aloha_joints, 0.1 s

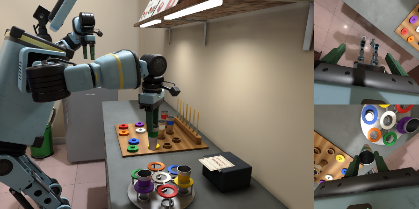R joints 104 106 -74 104 -86 96 -126, 301 -614 176, 1 0 -100, -82 -58 -1, 40. L joints 132 30 -65 113 120 -113 93, 348 114 364, 0 0 -100, 0 -100 0, 110. Torso joints 437. Base. Camera -129 -1251 456, 56 79 -26, 82 -57 1
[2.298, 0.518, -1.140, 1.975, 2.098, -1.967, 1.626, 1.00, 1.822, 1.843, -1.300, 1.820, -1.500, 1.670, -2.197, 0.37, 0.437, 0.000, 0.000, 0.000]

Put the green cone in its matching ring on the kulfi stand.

[2.299, 0.518, -1.139, 1.976, 2.098, -1.968, 1.626, 1.00, 1.817, 1.958, -1.298, 1.812, -1.482, 1.669, -2.204, 0.01, 0.437, 0.000, 0.000, 0.000]
